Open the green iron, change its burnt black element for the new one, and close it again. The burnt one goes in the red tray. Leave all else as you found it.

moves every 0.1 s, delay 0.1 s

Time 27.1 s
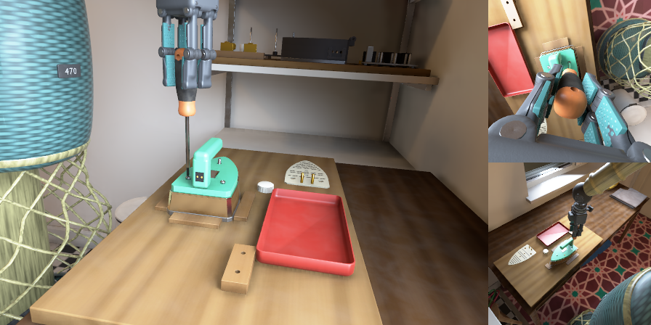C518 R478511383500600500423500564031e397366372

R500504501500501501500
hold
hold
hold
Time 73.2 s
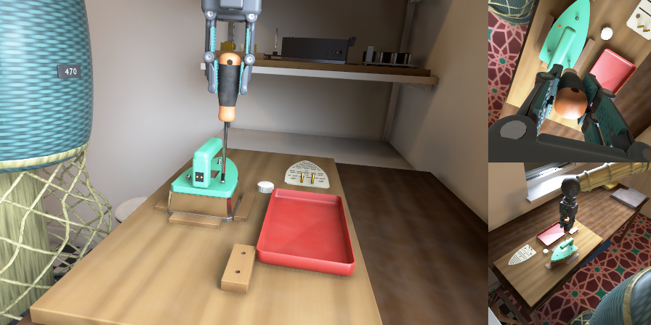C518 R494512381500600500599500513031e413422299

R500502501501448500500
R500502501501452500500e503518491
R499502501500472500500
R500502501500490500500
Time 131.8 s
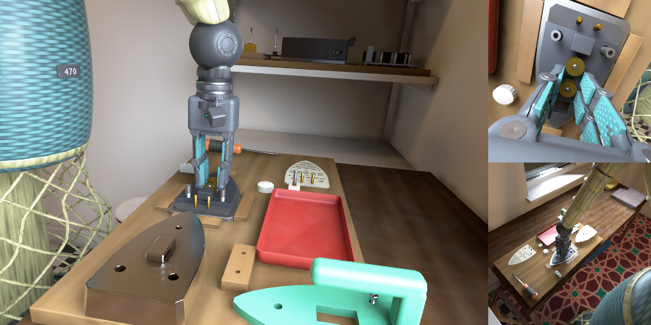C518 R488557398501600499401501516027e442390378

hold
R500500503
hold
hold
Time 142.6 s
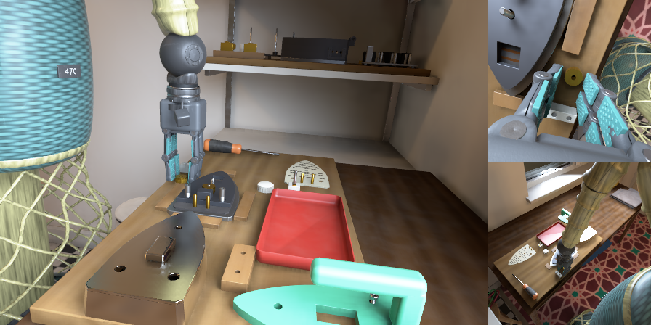C518 R472561416501600499401501516034e442388402

R504480494
R512477482e485489463
R520479472500499500500e489493454
R524483467e492497455
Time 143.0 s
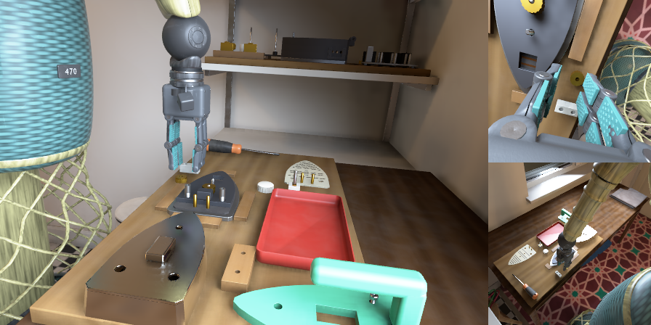C518 R474554413501600498401501516035e436384394

R524487468500499500500e494501461
R523489471e495503467
R518493476e498503476
R513499482e501504485
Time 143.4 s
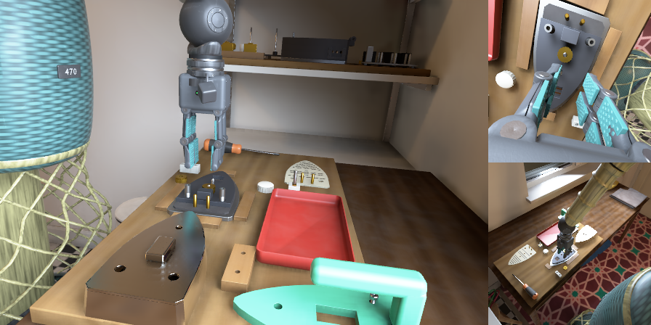C518 R485547398501600499401501514035e433384375

R508502490e503504494
R503501497e502501500
R500500500500499500500e500499502
Re500500502
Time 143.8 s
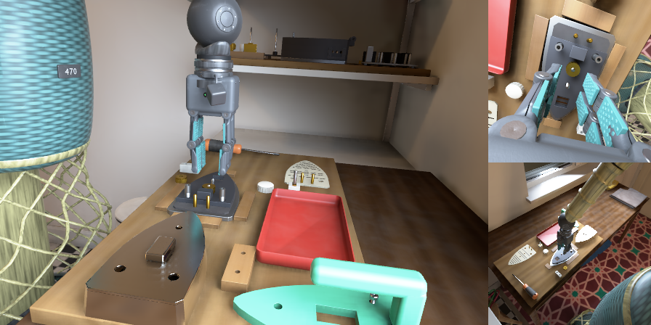C518 R488548394501600499401501514035e434385370

hold
hold
R501505500500507500496
R501512500500514500500
R501518500500513500500
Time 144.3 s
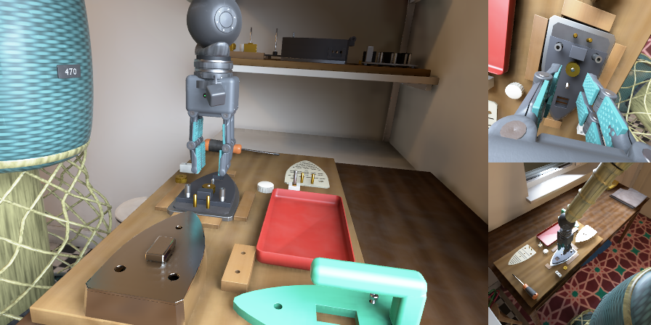C518 R488549394501600499402501518034e435385372

R501519500500510500500
R501514499
R500508499500501500470
hold
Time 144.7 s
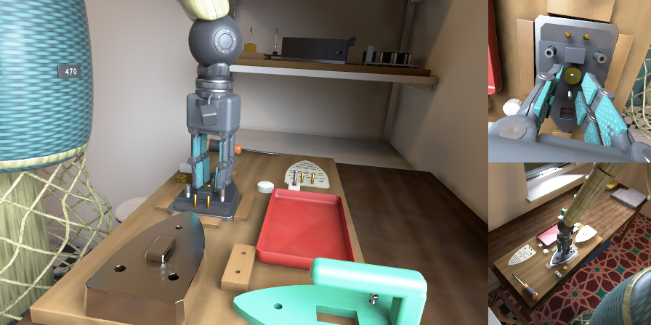C518 R488556394500600499405501532030e441389377

hold
hold
R500501501500499499500
R499501501500490500500e500501494
R497501501500479500500e499502486
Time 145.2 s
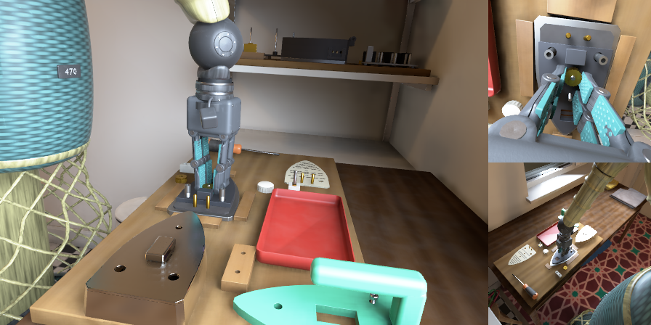C518 R488557393501600499405501532021e441389378

R497500501500475500500
R497500501500476500510e499503483
R498500500500488500505
R501500501500502500500
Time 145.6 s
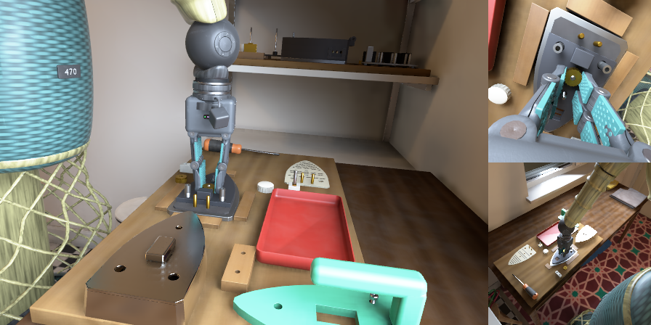C518 R487557394501600499400501499022e441390372

R504499507500511500500
R506499510500514500500
R503500499500510500500
R500500486
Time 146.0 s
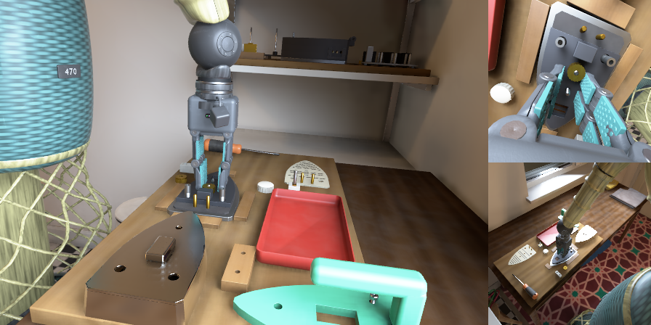C518 R488557396501600498401501510027e441390376

R496500486
R494500496
R496500511e500499505
R500500519e503500510
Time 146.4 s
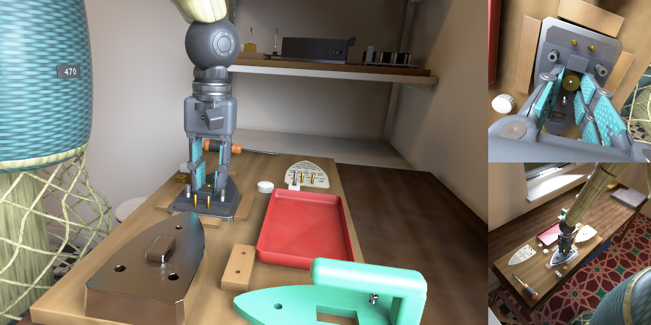C518 R487557392501600499401501514027e440389374

R504500513e504501508
R506500503
R503500490
R499500482
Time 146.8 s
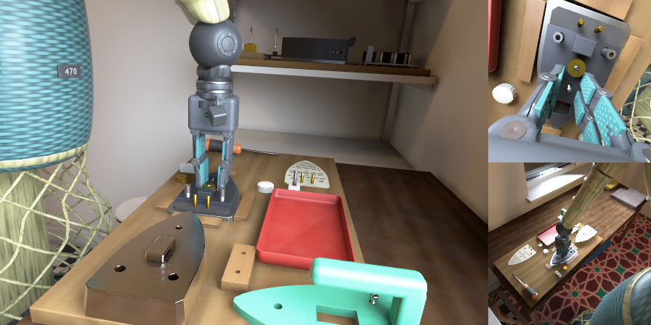C518 R488557397501600498401501514027e442390376

R496500487
R494500498
R496500511
R501500518
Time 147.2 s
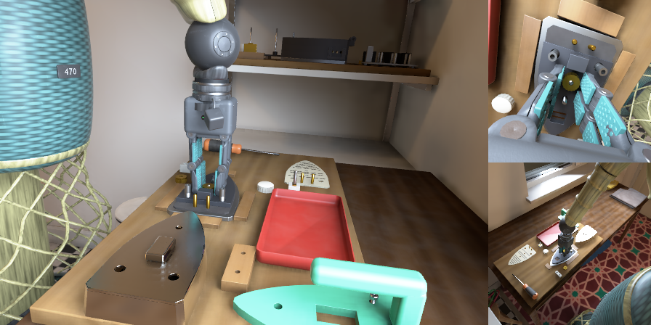C518 R487557392501600499401501514027e440390373

R504500514
R505500503
R503500489
R499500482e496501481
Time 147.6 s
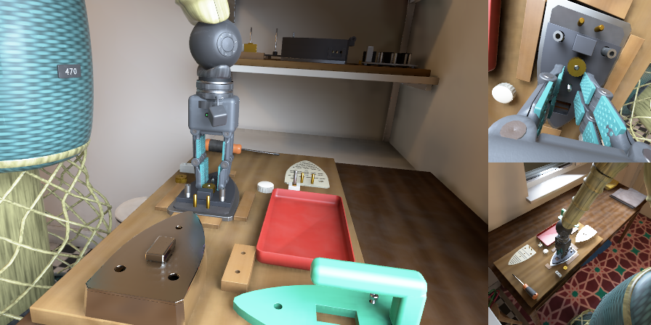C518 R488557397501600498401501514027e442390377

R496499487e496499487
R494500498
R497500511
R501500519
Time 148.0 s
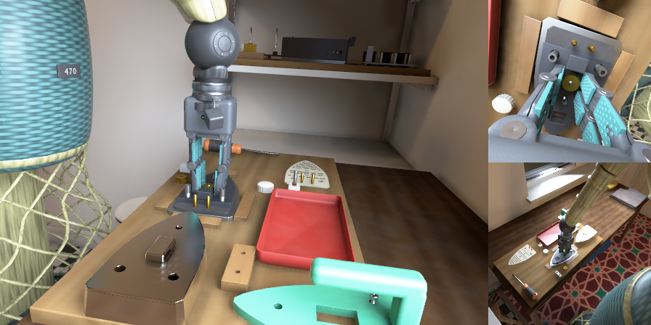C518 R487557392501600499401501514027e440390373

R504500514
R505500503
R503500490
R499500482
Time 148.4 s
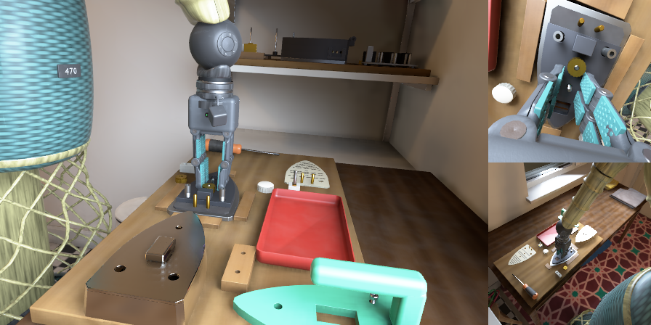C518 R488557397501600498401501514027e442390377

R496499486
R494500497
R496500511
R500500519e503501511
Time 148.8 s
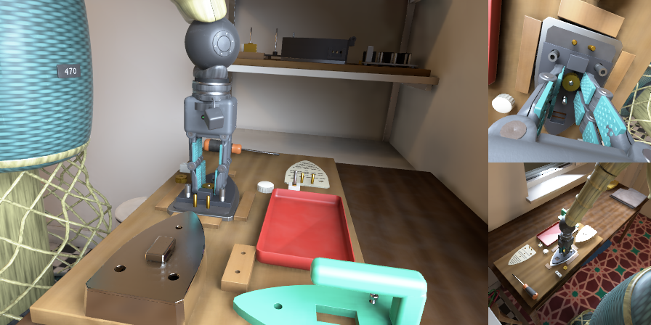C518 R487557392501600499401501514027e440389374

R500500515e502501506
Re501501502
hold
hold
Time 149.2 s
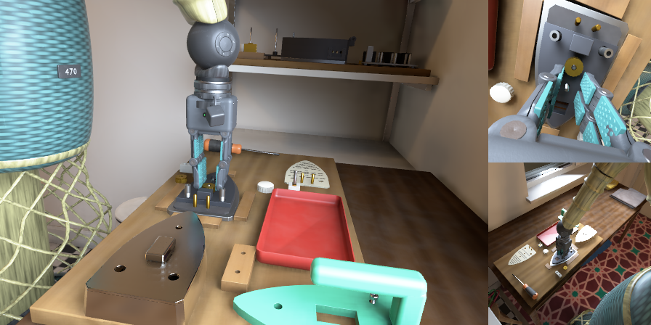C518 R487557397501600498401501514027e441389377

R503500500
R506500498
R504500489
R499500482
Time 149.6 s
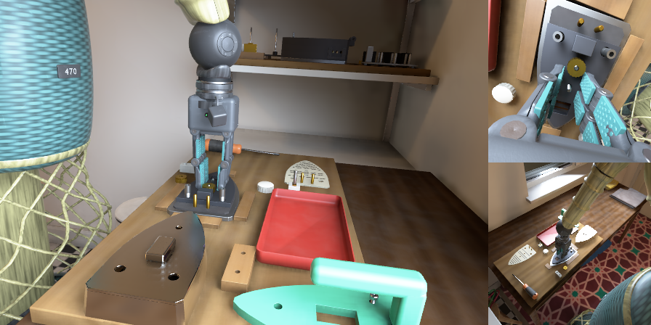C518 R488557397501600499401501514027e442390376

R496499486
R495500497
R497500511500499500500
R500500519
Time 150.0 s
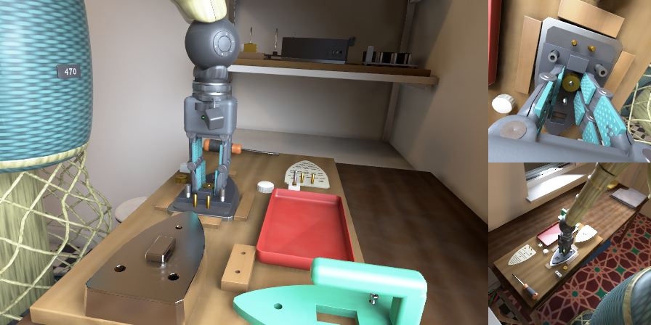C518 R487557392501600499401501514027e440390373

R504500514
R506500503
R503500490
R499500482
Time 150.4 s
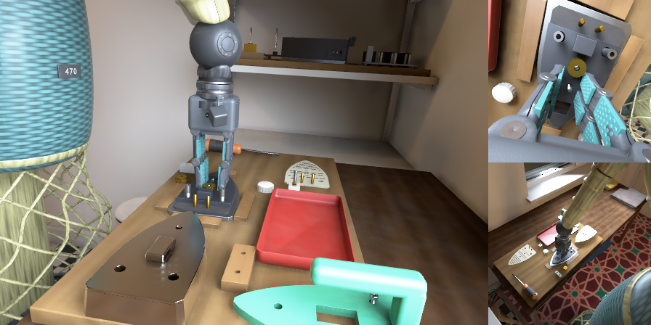C518 R488557397501600499401501513027e442390376

R496500486e496499489
R494500497e497498498
R497500511e500498510
R501499519e503500515
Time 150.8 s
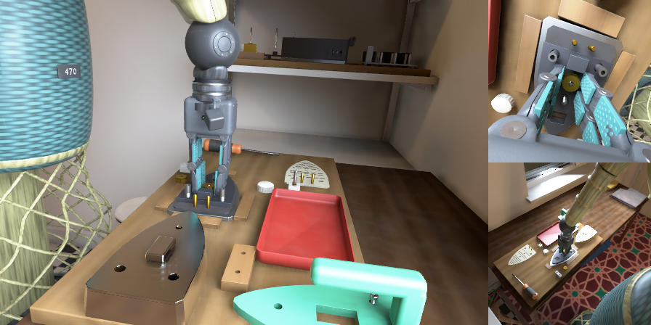C518 R487557392501600499401501513027e440390372

R504499514e504501509
R506500503e503502499
R503500490e500502489
R499500482e496500485
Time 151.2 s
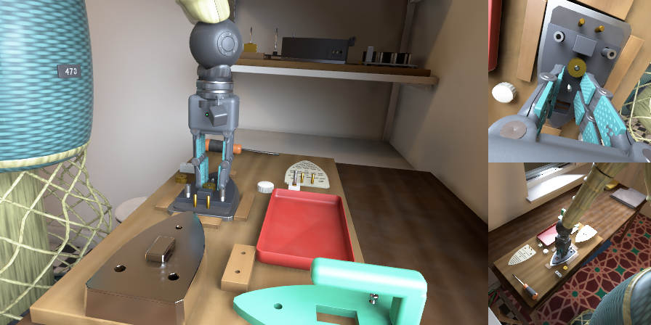C518 R488557397501600499401501513027e442390376

R496499486e496499490
R494500497e497498500
R497500511e501499510
R501500519e504500515
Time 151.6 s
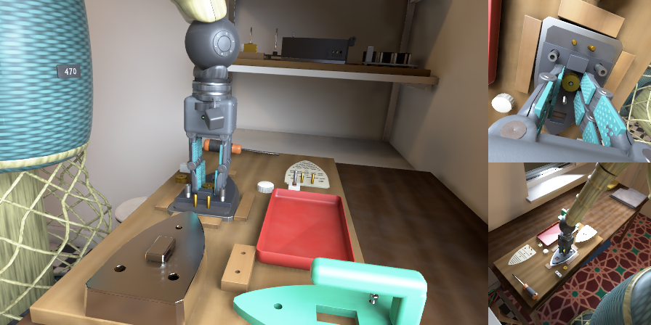C518 R487557392501600499401501513027e440390372

R504500514e504501509
R506500503e503502499
R503500489e499502489
R499500482e496500485
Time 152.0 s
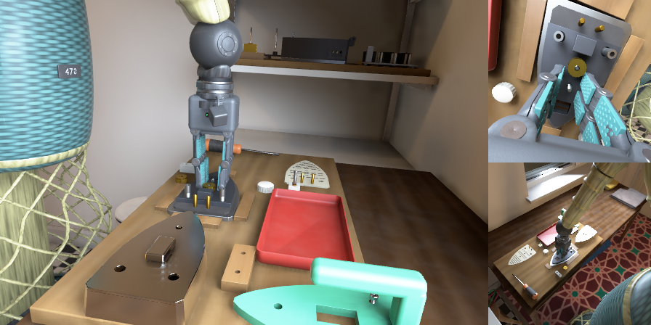C518 R488557397501600499401501513027e442390376

R496500487e496499491
R494500497e498498500
R497500510e501498510
R501500518e503499515
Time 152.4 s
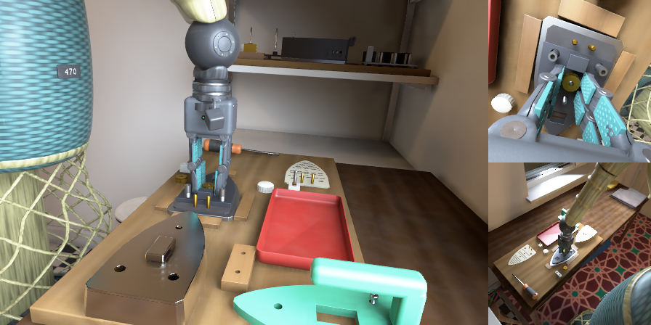C518 R487557392501600499401501513027e440390372

R504500515e504501509
R506499504e502502500
R503500489e499501489
R499500481e497501484
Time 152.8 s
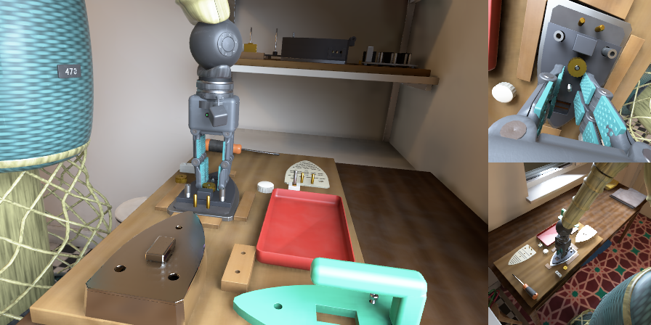C518 R489556397501600499401501513027e442390376

R496500486e496499490
R495500497e497498501
R497500511e501498511
R500499519e504499515
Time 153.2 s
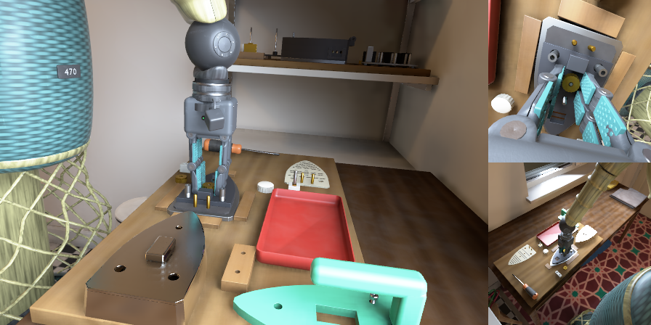C518 R487557392500600499401501513027e440390372

R504500514e504501509
R506500504e502503499
R503500490e499502489
R499500482e497500485
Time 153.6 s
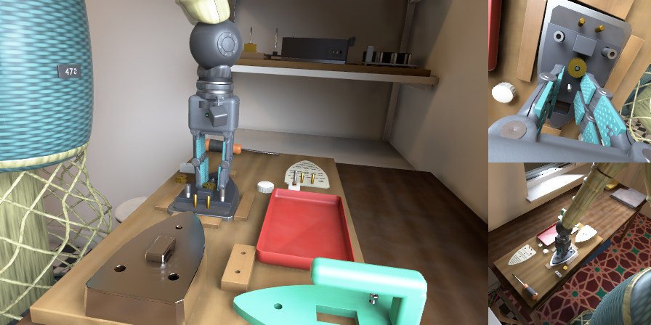C518 R488557397501600499401501513027e442390376

R496500486e496499490
R494500497e497498500
R497500510e501498510
R500499518e504499516
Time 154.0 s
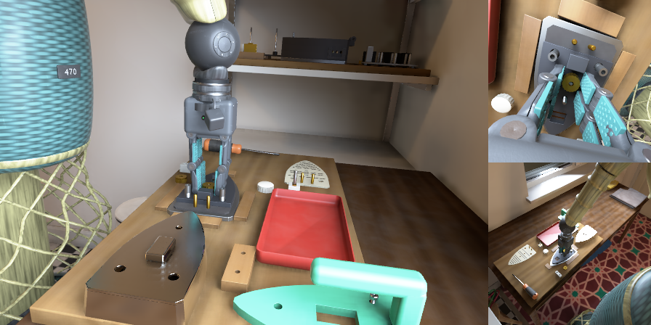C518 R487557392501600499401501513027e440390372

R500500514e503500511
R499500506e501500504
hold
hold
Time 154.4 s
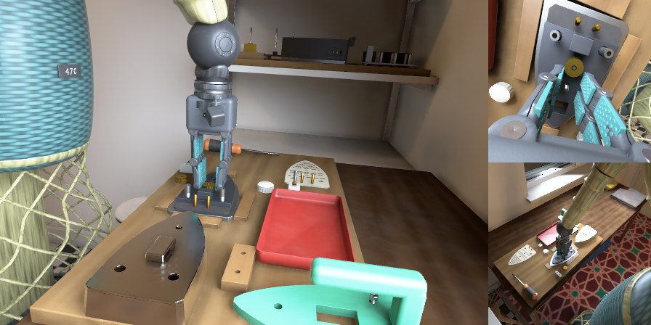C518 R487557397501600499401501513027e441390377

R503500500
R506500498
R504500489
R500500482
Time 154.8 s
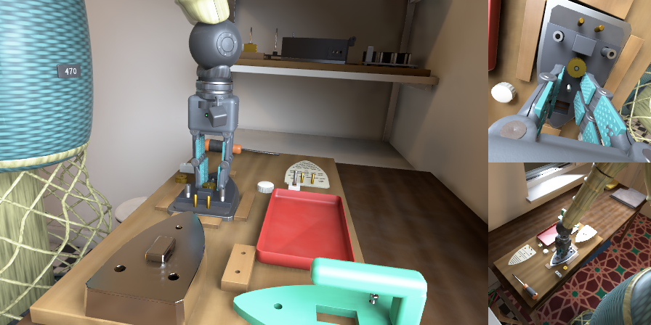C518 R488557397501600499401501513027e442390376

R496499486
R495499497e496498499
R497500511e500499508
R500500519e504500514
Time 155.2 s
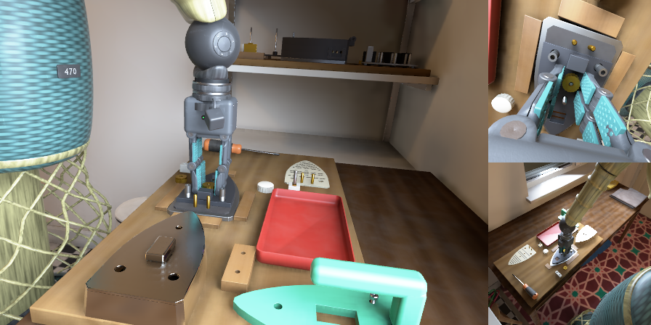C518 R487557392501600499401501513027e440390373

R504500514e504501510
R506500503e503502500
R503500489e499502490
R499500482e496500485
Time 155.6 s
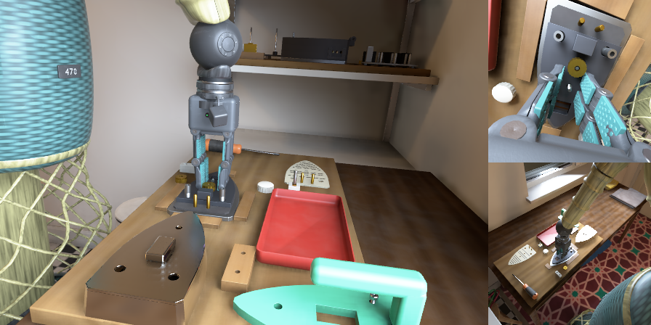C518 R488557397500600499401501513027e442390376

R496500486e496499490
R495499497e498497501
R497499511e501498511
R500500519e503500515
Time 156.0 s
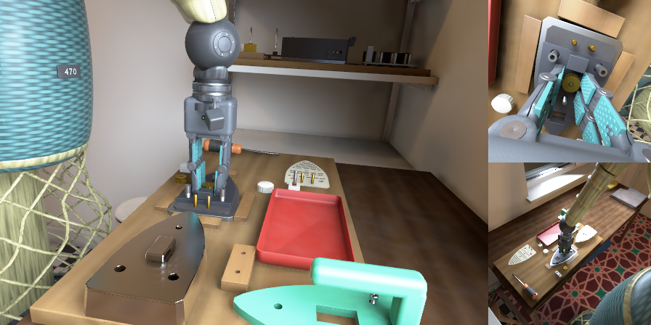C518 R487557392501600499401501513027e440390372

R504501514e504502509
R506500503e503502500
R503500489e499501490
R499500482e496500485
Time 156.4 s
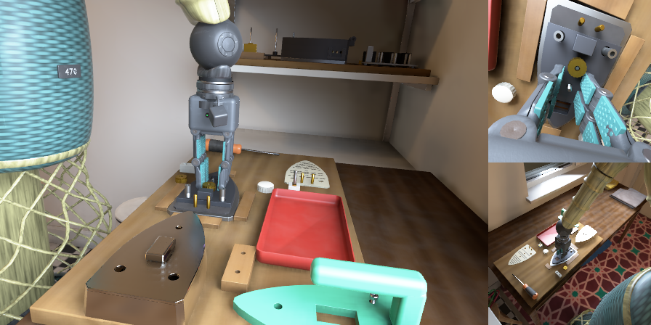C518 R489557397501600499401501513027e442390376

R496500487e496499490
R494500497e498497500
R496500510e501498510
R501499518e503499515
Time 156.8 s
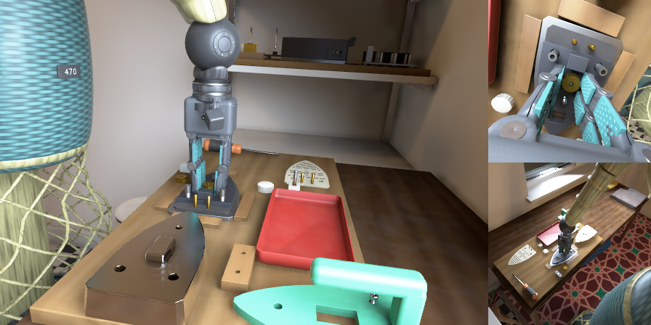C518 R487557392501600499401501513027e440390372

R504500514e504501510
R506500504e503502500
R503500490e499502489
R499500482e496501485
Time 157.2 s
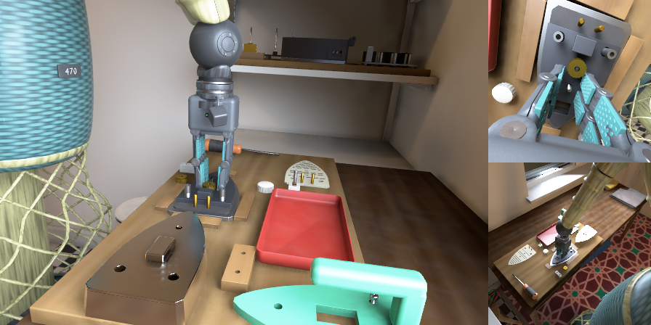C518 R488557397501600499401501513027e442390376

R496500486e496499491
R494499497e497497500
R497500511e501498510
R501500519e504500515
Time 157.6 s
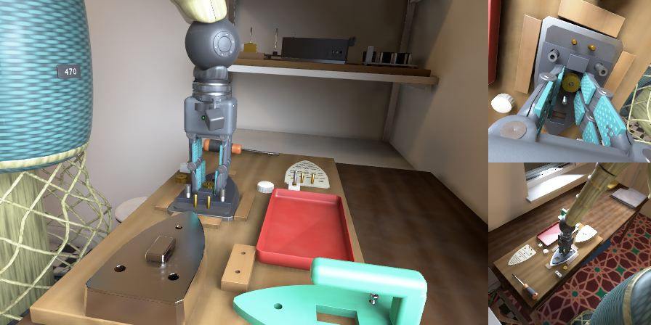C518 R487557392501600499401501513027e440390372

R504500514e504501509
R506500502e502502500
R503500489e499502490
R499499482e496500485
